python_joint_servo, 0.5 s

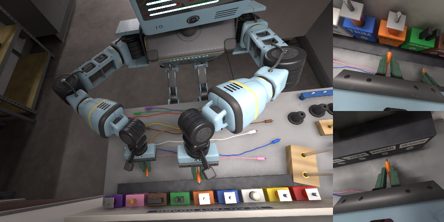R joints 140 46 -103 107 -108 70 -116, 618 -225 48, 50 1 -87, 1 -100 0, 12. L joints 148 3 -98 68 -94 80 -115, 657 -24 167, 50 0 -87, -1 -100 -1, 12. Torso joints 276. Base. Camera 676 -50 734, -41 -10 -91, 5 99 -14
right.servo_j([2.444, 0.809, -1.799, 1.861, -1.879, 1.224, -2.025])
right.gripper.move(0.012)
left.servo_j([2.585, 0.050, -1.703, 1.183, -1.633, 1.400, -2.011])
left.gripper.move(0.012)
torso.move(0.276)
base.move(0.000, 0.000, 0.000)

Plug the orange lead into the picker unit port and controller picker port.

right.servo_j([2.426, 0.768, -1.791, 1.766, -1.864, 1.205, -2.078])
right.gripper.move(0.000)
left.servo_j([2.564, 0.024, -1.704, 1.076, -1.633, 1.387, -2.089])
left.gripper.move(0.000)
